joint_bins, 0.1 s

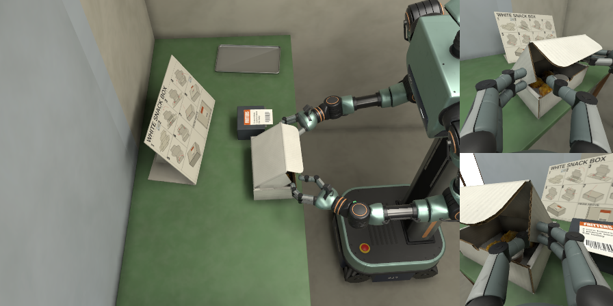R joints -16 -4 95 101 -25 -18, 529 -118 883, 91 40 -6, 41 -91 -1, 0, tips 0 -8 146, 12 8 146, -12 8 146. L joints -17 7 103 91 -39 -1, 493 120 905, 76 -64 -12, -65 -76 -5, 31, tips 0 25 145, 12 -23 147, -12 -23 146. Torso joints 749. Base. Camera 684 945 2368, 2 -55 -83, -100 4 -6

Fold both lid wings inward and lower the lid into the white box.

128 128 128 128 128 128 0 128 128 128 128 128 128 128 128 128 135 138 130 123 115 140 79 128 131 128 128 125 128 128 125 128 128 128 128 128
